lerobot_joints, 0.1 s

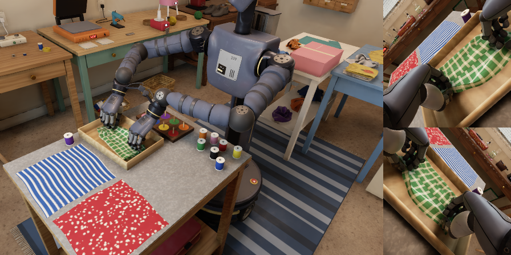R joints 61 51 -66 100 55 -60 29, 597 -216 798, 1 0 -100, 94 34 1, 5, tips 17 43 119, 21 61 123, 4 66 123, -12 67 122, -28 69 109. L joints 75 12 -86 86 39 -76 73, 597 -49 797, 3 -1 -100, -99 10 -3, 7, tips 17 -42 119, 21 -61 123, 4 -66 123, -12 -67 122, -27 -69 109. Torso joints 573. Base. Camera 1101 669 1525, -61 -53 -59, -69 72 7
{"right_j1.pos": 60.9, "right_j2.pos": 51.1, "right_j3.pos": -66.1, "right_j4.pos": 100.0, "right_j5.pos": 55.2, "right_j6.pos": -59.6, "right_j7.pos": 29.0, "right_grip.pos": 5, "right_thumb_x.pos": 16.9, "right_thumb_y.pos": 43.4, "right_thumb_z.pos": 118.6, "right_index_x.pos": 20.5, "right_index_y.pos": 61.2, "right_index_z.pos": 122.8, "right_middle_x.pos": 4.4, "right_middle_y.pos": 65.6, "right_middle_z.pos": 123.4, "right_ring_x.pos": -12.2, "right_ring_y.pos": 66.8, "right_ring_z.pos": 121.7, "right_little_x.pos": -27.5, "right_little_y.pos": 69.2, "right_little_z.pos": 109.2, "left_j1.pos": 75.2, "left_j2.pos": 11.6, "left_j3.pos": -86.5, "left_j4.pos": 86.3, "left_j5.pos": 38.9, "left_j6.pos": -76.1, "left_j7.pos": 73.3, "left_grip.pos": 7, "left_thumb_x.pos": 16.7, "left_thumb_y.pos": -42.0, "left_thumb_z.pos": 119.3, "left_index_x.pos": 21.0, "left_index_y.pos": -61.3, "left_index_z.pos": 123.0, "left_middle_x.pos": 4.2, "left_middle_y.pos": -66.5, "left_middle_z.pos": 123.3, "left_ring_x.pos": -12.2, "left_ring_y.pos": -66.8, "left_ring_z.pos": 121.7, "left_little_x.pos": -27.3, "left_little_y.pos": -69.0, "left_little_z.pos": 109.4, "t1.pos": 572.7, "forward.pos": 0.0, "left.pos": 0.0, "turn_left.pos": 0.0}

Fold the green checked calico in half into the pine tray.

{"right_j1.pos": 60.4, "right_j2.pos": 51.6, "right_j3.pos": -66.0, "right_j4.pos": 100.7, "right_j5.pos": 54.9, "right_j6.pos": -58.9, "right_j7.pos": 29.3, "right_grip.pos": 0, "right_thumb_x.pos": 16.8, "right_thumb_y.pos": 46.7, "right_thumb_z.pos": 118.0, "right_index_x.pos": 20.5, "right_index_y.pos": 57.6, "right_index_z.pos": 122.8, "right_middle_x.pos": 4.4, "right_middle_y.pos": 61.9, "right_middle_z.pos": 123.3, "right_ring_x.pos": -12.2, "right_ring_y.pos": 62.3, "right_ring_z.pos": 121.7, "right_little_x.pos": -27.6, "right_little_y.pos": 65.4, "right_little_z.pos": 109.2, "left_j1.pos": 74.9, "left_j2.pos": 11.7, "left_j3.pos": -87.0, "left_j4.pos": 86.8, "left_j5.pos": 38.2, "left_j6.pos": -76.4, "left_j7.pos": 73.7, "left_grip.pos": 0, "left_thumb_x.pos": 16.7, "left_thumb_y.pos": -47.0, "left_thumb_z.pos": 117.9, "left_index_x.pos": 21.0, "left_index_y.pos": -56.0, "left_index_z.pos": 122.1, "left_middle_x.pos": 4.2, "left_middle_y.pos": -61.5, "left_middle_z.pos": 123.3, "left_ring_x.pos": -12.2, "left_ring_y.pos": -62.7, "left_ring_z.pos": 121.7, "left_little_x.pos": -27.4, "left_little_y.pos": -64.0, "left_little_z.pos": 109.4, "t1.pos": 572.5, "forward.pos": 0.0, "left.pos": 0.0, "turn_left.pos": 0.0}
